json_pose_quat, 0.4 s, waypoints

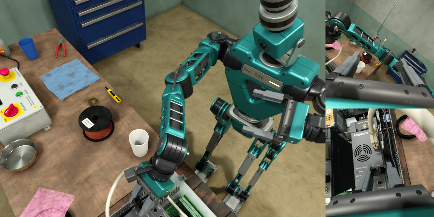R 697 -32 255, 55 -7 -83, -15 -99 -2, 35. L 369 76 450, 30 -95 -7, -87 -30 38, 94. Camera 836 173 964, -48 -42 -77, -66 75 0
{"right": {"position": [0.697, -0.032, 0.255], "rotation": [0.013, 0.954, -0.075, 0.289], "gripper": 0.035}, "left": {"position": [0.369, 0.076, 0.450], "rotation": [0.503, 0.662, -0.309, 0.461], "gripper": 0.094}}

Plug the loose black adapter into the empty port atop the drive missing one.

{"right": {"position": [0.697, -0.033, 0.256], "rotation": [0.019, 0.958, -0.078, 0.274], "gripper": 0.026}, "left": {"position": [0.371, 0.076, 0.449], "rotation": [0.503, 0.663, -0.309, 0.460]}}
